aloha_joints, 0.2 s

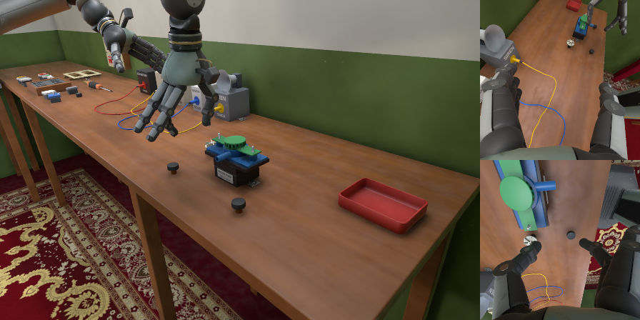R joints 124 18 -117 113 -58 25 -3, 453 -33 119, -3 8 -100, -99 -15 2, 62, tips 0 -40 145, 23 100 131, 0 39 146, -23 102 129. L joints 20 81 -4 109 -69 37 147, 485 319 190, 24 -77 -59, -93 -37 9, 126, tips 0 76 145, 23 -74 147, 0 -74 147, -23 -74 147. Torso joints 613. Base. Camera 198 -604 335, 49 75 -44, 82 -56 -5
[0.346, 1.417, -0.078, 1.895, -1.198, 0.640, 2.574, 1.00, 0.000, 0.076, 0.145, 0.023, -0.074, 0.147, 0.000, -0.074, 0.147, -0.023, -0.074, 0.147, 2.157, 0.314, -2.038, 1.971, -1.017, 0.430, -0.060, 0.49, 0.000, -0.040, 0.145, 0.023, 0.100, 0.131, 0.000, 0.039, 0.146, -0.023, 0.102, 0.129, 0.613, 0.000, 0.000, 0.000]

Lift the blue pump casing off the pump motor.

[0.348, 1.417, -0.079, 1.895, -1.199, 0.640, 2.574, 1.00, 0.000, 0.076, 0.145, 0.023, -0.074, 0.147, 0.000, -0.074, 0.147, -0.023, -0.074, 0.147, 2.163, 0.430, -2.066, 1.934, -1.024, 0.437, -0.070, 0.50, 0.000, -0.041, 0.145, 0.023, 0.103, 0.128, 0.000, 0.040, 0.146, -0.023, 0.103, 0.129, 0.613, 0.000, 0.000, 0.000]
